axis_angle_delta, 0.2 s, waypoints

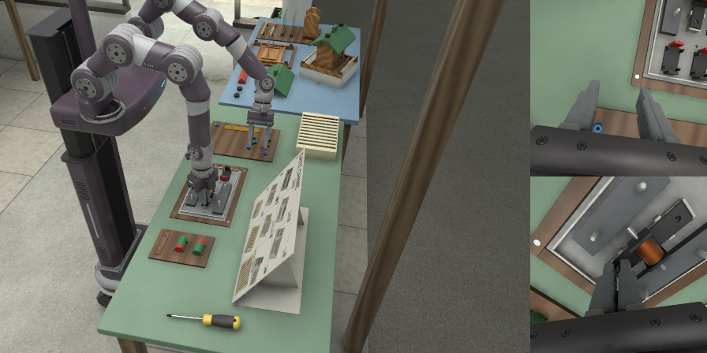R 366 -197 39, 1 0 -100, 55 83 0, 8. L 503 55 114, 0 -42 -91, -100 -1 0, 48. Base. Camera 701 -1195 1074, -10 74 -66, 98 17 5

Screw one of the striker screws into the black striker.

right position: 0.0 0.0 -0.4; gripper: 0.7
left position: 0.0 0.0 0.0
base: 0.0 0.0 0.0
